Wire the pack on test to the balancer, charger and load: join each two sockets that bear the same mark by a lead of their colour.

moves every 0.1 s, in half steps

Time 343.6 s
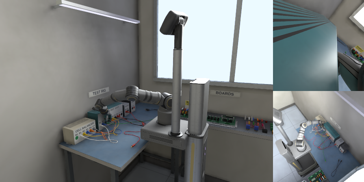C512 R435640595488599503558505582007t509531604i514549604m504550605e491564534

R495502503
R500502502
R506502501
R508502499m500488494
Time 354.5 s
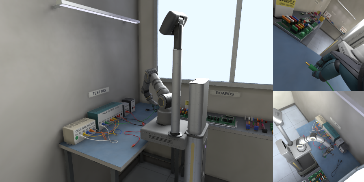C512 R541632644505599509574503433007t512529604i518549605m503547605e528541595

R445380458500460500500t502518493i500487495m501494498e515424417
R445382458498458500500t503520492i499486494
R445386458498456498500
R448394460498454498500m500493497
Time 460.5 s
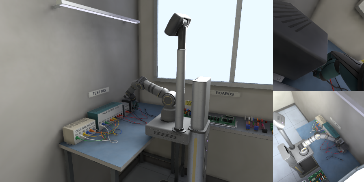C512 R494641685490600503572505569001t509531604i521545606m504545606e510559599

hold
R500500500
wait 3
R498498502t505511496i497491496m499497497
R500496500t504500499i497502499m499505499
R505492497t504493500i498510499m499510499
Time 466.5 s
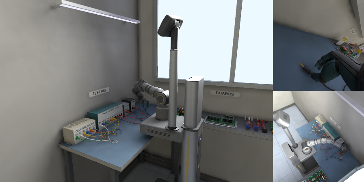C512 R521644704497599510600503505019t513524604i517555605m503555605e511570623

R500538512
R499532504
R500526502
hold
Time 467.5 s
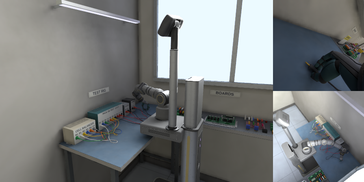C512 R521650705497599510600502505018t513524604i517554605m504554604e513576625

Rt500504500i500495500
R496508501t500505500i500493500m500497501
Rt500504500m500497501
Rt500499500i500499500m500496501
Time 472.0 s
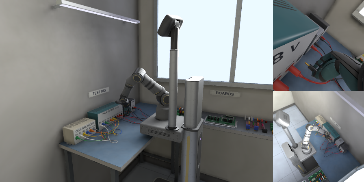C512 R475640639484599505555505584006t512528604i520547605m503546605e503539568

R488498510493502493500
R483500513492504488500
R483500513492506488500
R484500511
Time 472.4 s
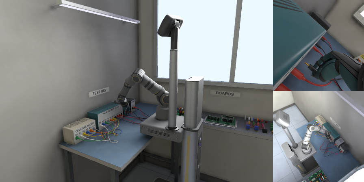C512 R472640641490599501557505582006t512528604i520547605m503546605e501541571

R484498509
R486500510
R488500510
R488500510
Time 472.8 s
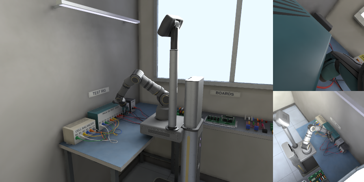C512 R470640642491600500558505581006t512528604i520547605m503546605e500543573

R488498508
hold
hold
hold
R491500505t504523490i497485493m501491496
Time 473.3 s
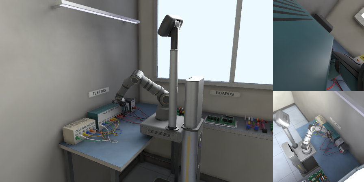C512 R469640643492600500558505581006t511528604i519547605m503546605e500543574

R486500508t504526488i497483492m501490495
R482500509t505527488i498482492
R482498509
R484498507m501489495
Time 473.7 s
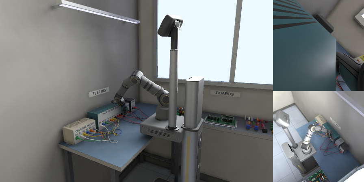C512 R467640644492600500558505581006t510529604i517547605m503546605e499544575

R482498507
R481498507
R481498507t507527488i500480491
R479500504
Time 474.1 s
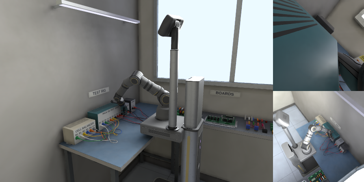C512 R467640644492600500559505581005t508530604i516548606m501547606e498545575

hold
R487502504
R493500503
R497500504
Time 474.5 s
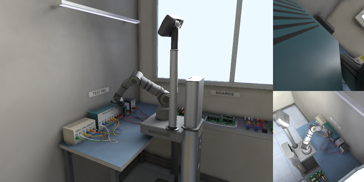C512 R466640645492600500558505581005t509530604i517548606m501547606e498545575

R504500503
R506500499
R507500497
R507500497
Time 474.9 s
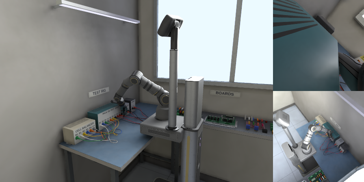C512 R466640644491600500558505581005t511529604i517548606m501546606e499544575

hold
hold
R502500500t505528487m503488494
R502498500t504520492i499486494m502493496
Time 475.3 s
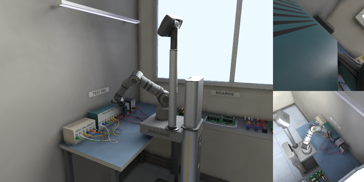C512 R466640644491600500558505581005t512529604i518548606m504546606e499544575

R504496499t502506498i500498498m500502499
R509492497t501495500i500507499m499509499
R513482494t501494500i500508499m500509499
R520470491500498500500t500493500i500507500m501508500
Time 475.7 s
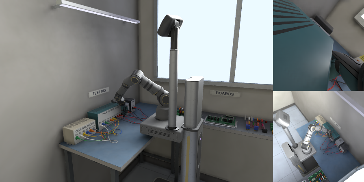C512 R468638644491600500558505581017t513525604i518554605m503554605e500543574

R538466480500494502500t500496500i500504500m500503500
R554468469499490504500t500499500i500501500
R559476466499488506500i500499500
R548484470499490506500
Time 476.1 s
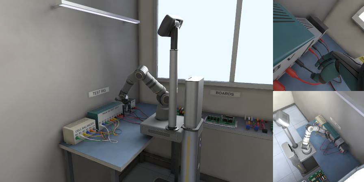C512 R476633638488599499553507585021t513523604i518556605m503556605e508535570

R529492483
hold
hold
hold
hold
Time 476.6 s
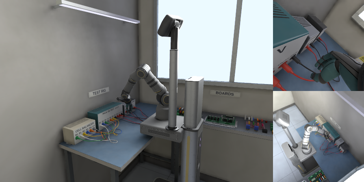C512 R479632637487599499551508585020t513523604i518555605m503556605e511532569

hold
R504486491502496500500t500493500i500507500m500506500e518488499
R505470474502492498500t500490500i500510500m500510500
R501452447502486498500
R495442426502480498500
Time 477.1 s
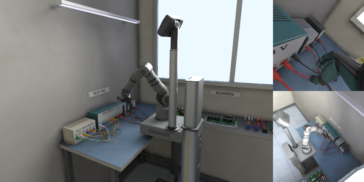C512 R479628633488599500548506588036t513515604i518564605m503564605e517528567

R486440408502474498500
R481440399502472498500
R476442396502472498500
R473444398502470498500
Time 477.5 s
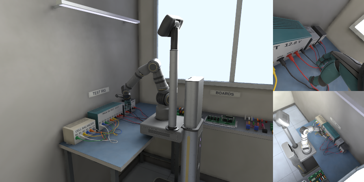C512 R476617616488599500533504594040t513513604i518565605m503566605e532521567

R471446397504470499500
R471448397504470499500
R473450402504470499500
R475456412502472498500
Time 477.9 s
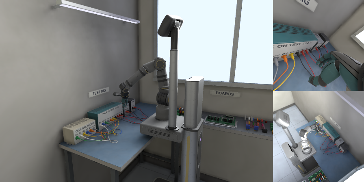C512 R471608597489599500515501599040t513513604i518565605m503566605e541519571

R479466433502478498500
R484476452500482498500
R491486472500488500500
R495492483500490500500
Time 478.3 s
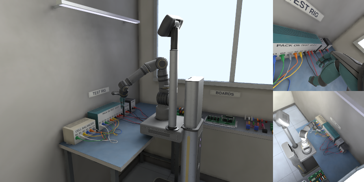C512 R468603587490599500503500600040t513513604i518565605m503566605e543519572

hold
hold
hold
hold
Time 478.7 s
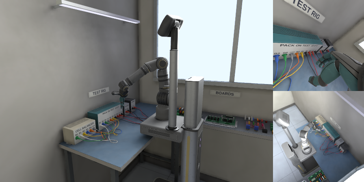C512 R468603586490599500501500600040t513513604i518565605m503566605e543519572

hold
hold
hold
hold
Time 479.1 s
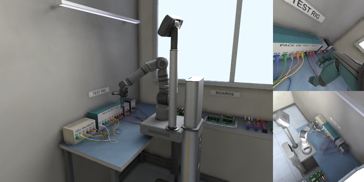C512 R468603586490599500501500600040t513513604i518565605m503566605e543519572

hold
hold
hold
hold
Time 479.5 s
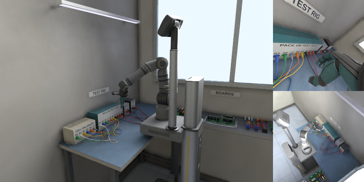C512 R468603586490599500501500600040t513513604i518565605m503566605e543519572

done
